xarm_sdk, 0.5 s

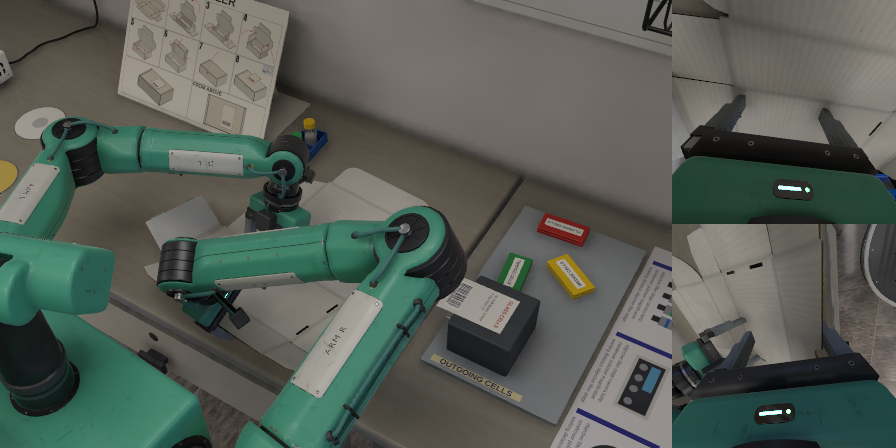R 418 65 75, 43 -2 -90, -90 3 -43, 92. L 566 130 20, -33 1 -94, -5 -100 0, 109. Base. Camera -154 -634 1177, 53 45 -72, 60 -80 -5
right.set_servo_cartesian([417.8, 65.1, 74.6, -154.5, 0.0, -92.2])
right.set_gripper_position(710)
left.set_servo_cartesian([566.1, 129.6, 19.9, 179.9, 19.2, -2.9])
left.set_gripper_position(845)
base.move(0.0, 0.0, 0.0)

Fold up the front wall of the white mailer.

right.set_servo_cartesian([420.5, 64.4, 48.5, -171.3, 0.2, -92.1])
right.set_gripper_position(510)
left.set_servo_cartesian([564.8, 129.9, 8.9, 179.9, 19.8, -3.4])
left.set_gripper_position(846)
base.move(-0.1, 0.0, 0.0)
